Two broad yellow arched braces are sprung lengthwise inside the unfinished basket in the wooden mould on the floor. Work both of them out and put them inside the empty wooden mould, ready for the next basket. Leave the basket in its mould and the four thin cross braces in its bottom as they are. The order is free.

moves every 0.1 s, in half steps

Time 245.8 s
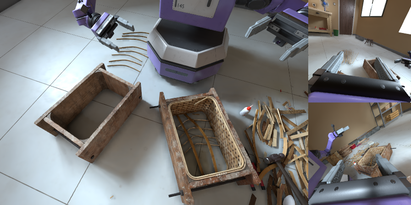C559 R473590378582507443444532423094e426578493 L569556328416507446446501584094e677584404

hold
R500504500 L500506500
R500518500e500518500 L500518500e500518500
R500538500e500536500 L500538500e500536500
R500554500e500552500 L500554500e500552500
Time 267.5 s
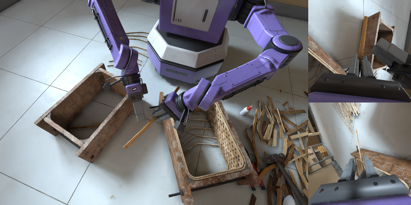C559 R489623307523567430483574565030e447557419 L502628312438578505432443547013e608582352

L500498500
hold
R501502497
R503516483 L500500500
R508532468
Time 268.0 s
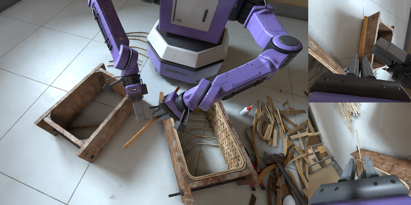C559 R489623306523567430483574565030e447558418 L502628312438578505432443547013e608582352

R510544460501500502500
R510542460
R506528472
R502514484
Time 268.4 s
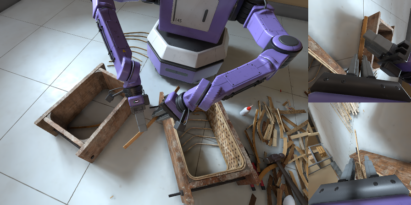C559 R491631300523568430482573566030e451565412 L502628312438578505432443547013e608582352

hold
hold
R500500500
R500500500500500500470
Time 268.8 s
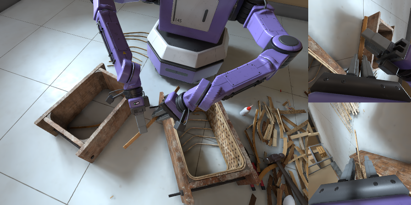C559 R491631299522568430482573566030e452565412 L502628312438578505432443547013e608582352

hold
hold
hold
hold
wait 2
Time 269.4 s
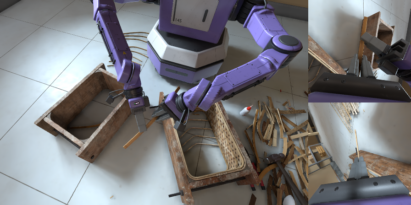C559 R491631299522568430482573565002e452565412 L502628312438578505432443547013e608582352

L500500500500500500528
hold
hold
L500500500
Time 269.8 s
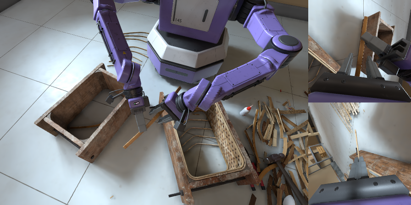C559 R491631299522568430482573566002e452565412 L502628312438578505432443547041e608582352

L503496501
L519476500
R498500501 L541450497502500499513
R487502506502502503500 L566428495
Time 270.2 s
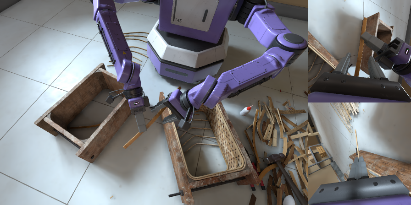C559 R490631299522568430482573566002e452565412 L506623312438578506432443547054e611580352

R470506513507504507500 L583422495502500499527
R445510522512506514500 L596428496500500500500
R424514531517508518500 L597440498500500500514
R402518541521510524500e489474519 L585458499
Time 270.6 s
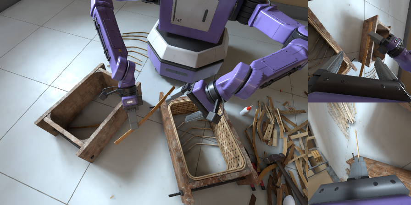C559 R480633303514574434479567571002e450563414 L522610311438578505432443546094e624575354

R389522547525512527500e492472520 L567470499
R382522549526512528500 L539484501
R380522551528512527500 L517492501
R378522552526514528500
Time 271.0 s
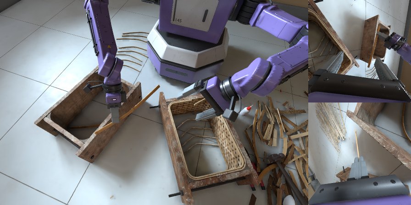C559 R460637312496584447475551582002e448559417 L529607311438578505432443546094e631573357

R377522553527514530500
R379522553527514530500
R378520552527512530500
R378518552527512530500
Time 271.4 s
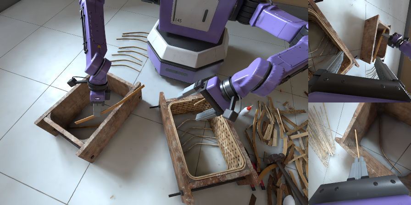C559 R438641321477589461474533591002e447558419 L529607311438579506432443546094e631573356

R378518552527512530500
R384516550526512528500
R394514546524512525500e510508486
R414512537519510521500
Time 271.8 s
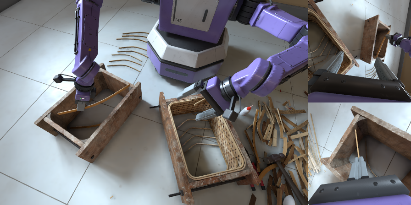C559 R418644329460589477477514596002e448559418 L529607311438579506432443546094e631573356

R435508529514508517500
R463506517
R481502508503502505500
hold
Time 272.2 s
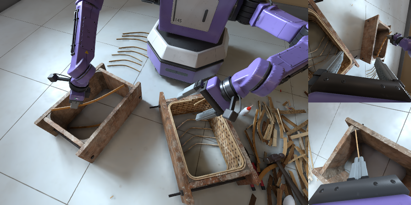C559 R411645332455587483479508597002e448560416 L529607311438579506432443546094e631573356

hold
hold
R500520500
R501542502
R501572502
